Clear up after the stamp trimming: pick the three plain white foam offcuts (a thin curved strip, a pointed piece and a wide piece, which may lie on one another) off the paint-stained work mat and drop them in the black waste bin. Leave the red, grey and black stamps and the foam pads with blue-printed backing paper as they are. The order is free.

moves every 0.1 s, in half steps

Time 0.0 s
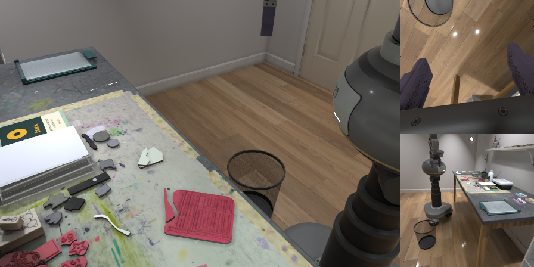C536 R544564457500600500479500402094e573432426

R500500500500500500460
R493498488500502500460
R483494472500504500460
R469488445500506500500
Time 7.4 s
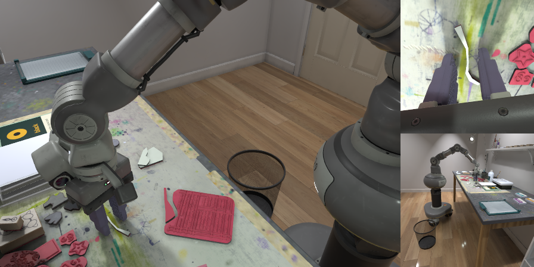C536 R460615338500600500441500419029e526509359

R500506500
hold
R500504500500500500472
hold
hold
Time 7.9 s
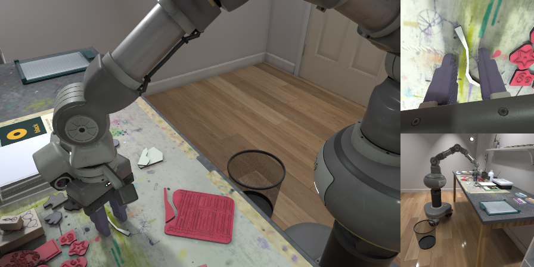C536 R460615338500600500441500419020e526509359

hold
hold
hold
R500502500
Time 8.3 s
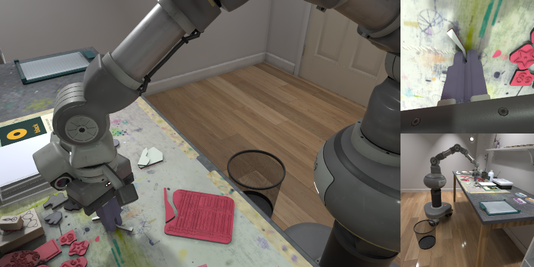C536 R460615338500600500441500419003e526509359

R500496500
R500488500
R500474500
R502462501
R505444506
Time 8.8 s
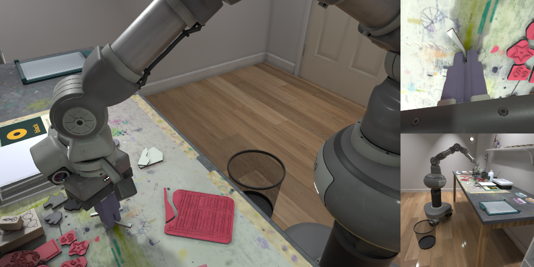C536 R460611338500600500441500419003e527506359

R509432513
R511436518
R510452516
R506474508
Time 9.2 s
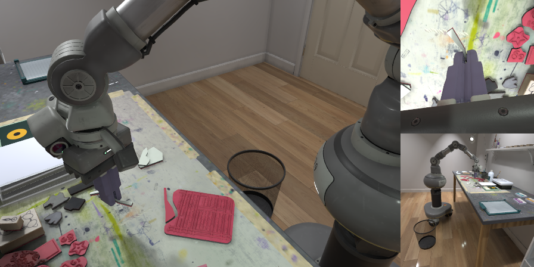C536 R461600341500600500441500419003e532499361

hold
R501498502
hold
hold
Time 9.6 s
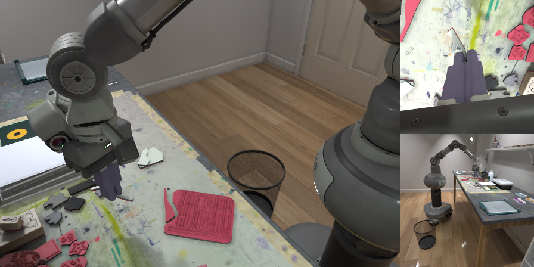C536 R462599341500600500441500419003e532499362

R512496516
R527494535
R547490564
R559488583
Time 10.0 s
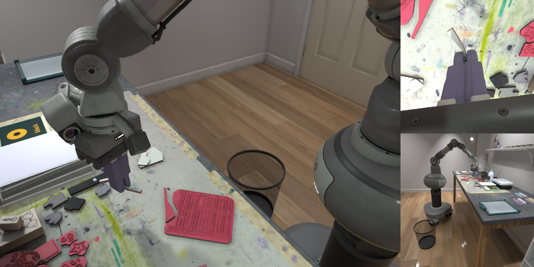C536 R466598347500600500441500419003e535494365

R569488596500502500500
R572488601501504498500
R573492604501508498500
R573494606501508498500
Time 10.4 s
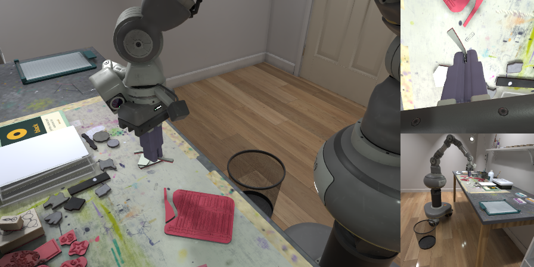C536 R478596366499600500439499420003e544484374

R574498606501510498500
R573502606501510498500
R571510603501510498500
R569516604501510498500
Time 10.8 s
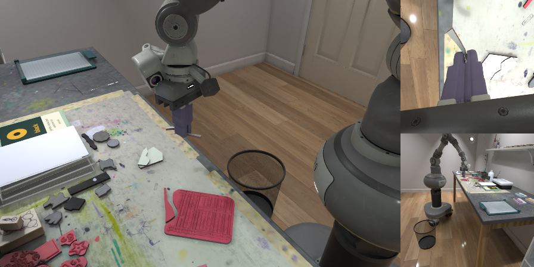C536 R492597385500600500434499424003e552478382

R569524604501510498500
R567532604500510500500
R563542603500510500500
R560548600502512501500
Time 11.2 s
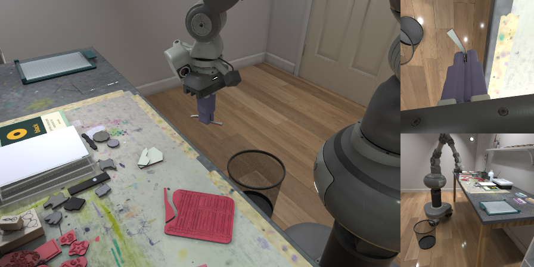C536 R504603405500600499430499429003e555477391

R556556598502512499500
R555562596502512499500
R551570593500510500500
R548574590500510500500
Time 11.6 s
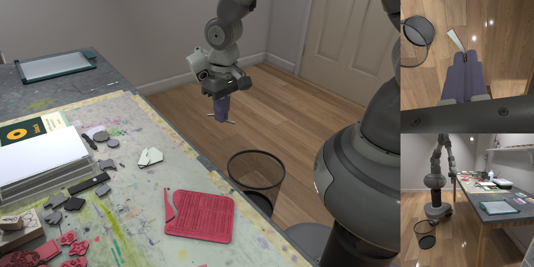C536 R514614423500600500425500434003e551482403

R545576587500512500500
R543580586502512501500
R542582584502512501500
R542586582502510501500
